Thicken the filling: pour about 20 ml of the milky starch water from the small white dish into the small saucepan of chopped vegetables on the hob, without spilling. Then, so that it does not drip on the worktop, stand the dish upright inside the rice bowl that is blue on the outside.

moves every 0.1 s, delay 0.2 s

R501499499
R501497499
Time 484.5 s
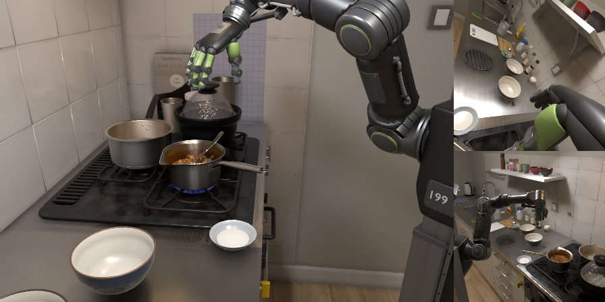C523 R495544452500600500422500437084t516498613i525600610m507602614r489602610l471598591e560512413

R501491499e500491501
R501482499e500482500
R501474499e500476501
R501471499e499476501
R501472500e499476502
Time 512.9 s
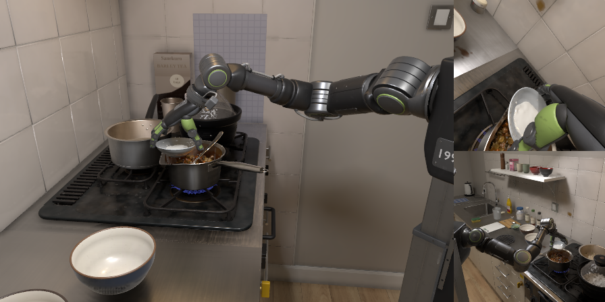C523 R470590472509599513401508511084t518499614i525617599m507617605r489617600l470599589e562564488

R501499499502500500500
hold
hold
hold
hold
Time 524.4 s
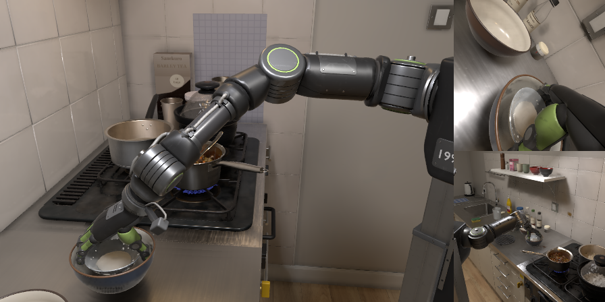C523 R448616394506598520400507495084t517499613i525616599m507617605r490617600l472592593e526537435

hold
Rt500498499r499502499
hold
hold
hold
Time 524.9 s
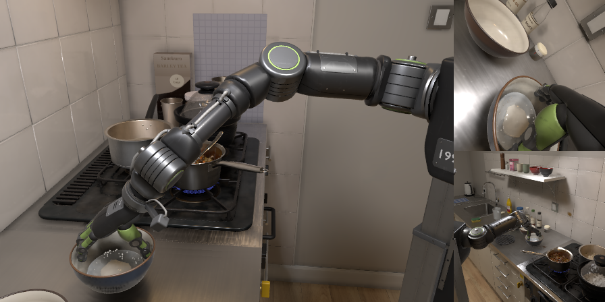C523 R448615394506598520400507495084t518498612i525613601m507617605r489618599l472590594e526536435

Rt501497499
hold
Rr500501499
R502495500
R502490500
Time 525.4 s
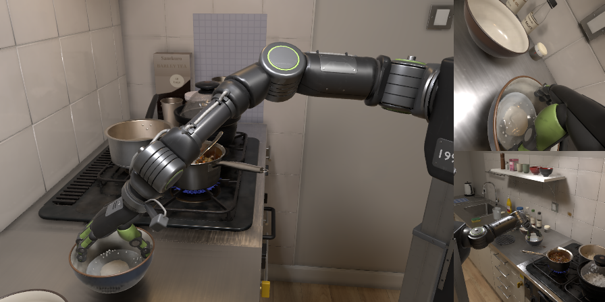C523 R448615394506598520400507495084t518498612i525613601m507617605r489619599l472590594e526536435

R502479500e501493508
R502468500e501490509
R508458500e503484515
R517453500e507479522
R527451500
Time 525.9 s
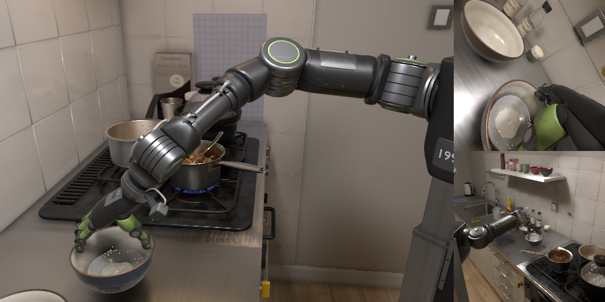C523 R448606394506598520400507495084t519495611i525613601m507617605r489620598l472590594e527532439

R535454501
R536459501
R533464501
R526472500
R518481500
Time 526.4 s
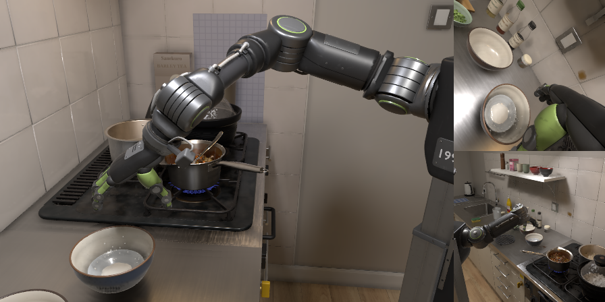C523 R462584395505598519400506495084t519495611i525613601m507617605r489620598l472590594e532522452

R510490500
hold
R502498499
hold
hold
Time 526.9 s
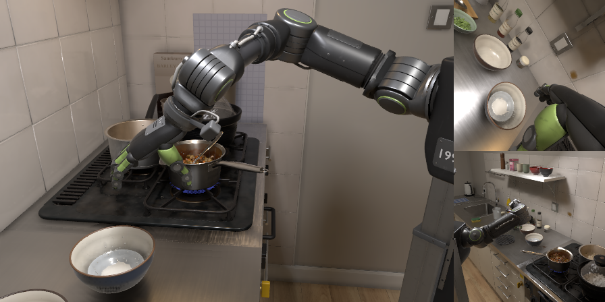C523 R468577395506598519400507495084t519495611i525613601m507617605r489620598l472590594e533521455

hold
hold
R501500500
R501500499
hold
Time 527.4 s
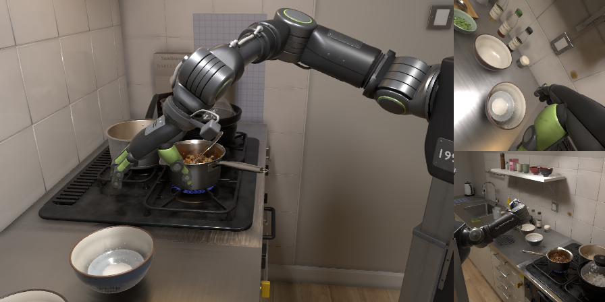C523 R468577395506598520400507495084t519495611i525613601m507617605r489620598l472590594e533521455

hold
hold
hold
hold
hold
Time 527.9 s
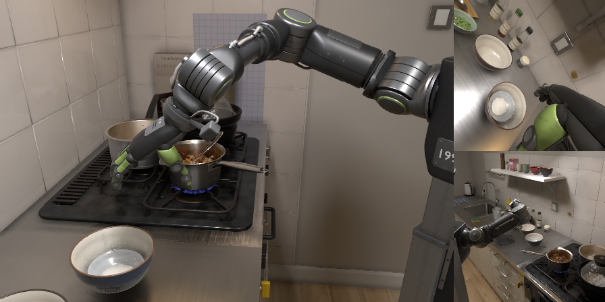C523 R468577395506598520400507495084t519495611i525613601m507617605r489620598l472590594e533521454

hold
hold
hold
hold
hold
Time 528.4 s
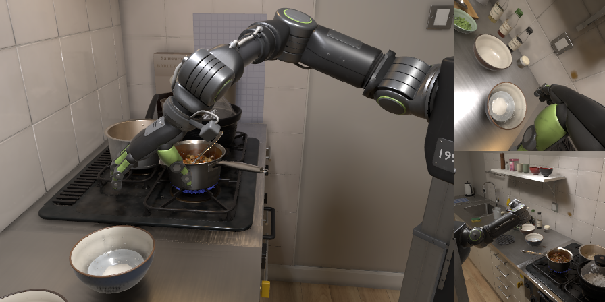C523 R468577395506598520400507495084t519495611i525613601m507617605r489620598l472590594e533521454

hold
hold
hold
hold
hold
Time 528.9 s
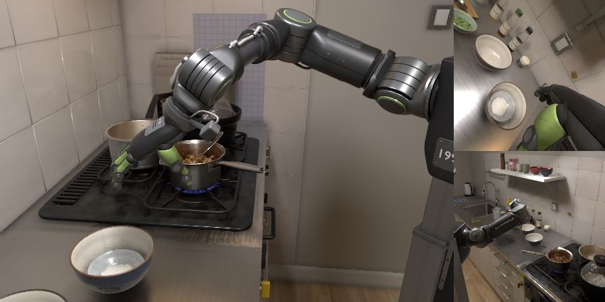C523 R468577395506598520400507495084t519495611i525613601m507617605r489620598l472590594e533521454

hold
hold
hold
hold
hold
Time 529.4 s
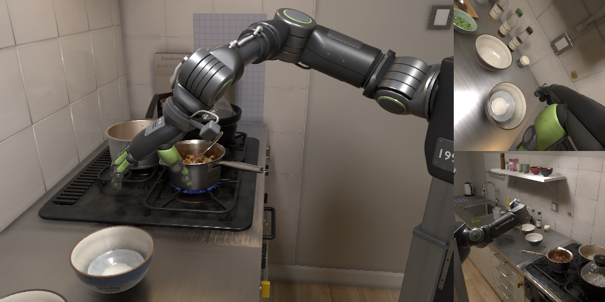C523 R468577395506598520400507495084t519495611i525613601m507617605r489620598l472590594e533521454

hold
hold
hold
hold
hold
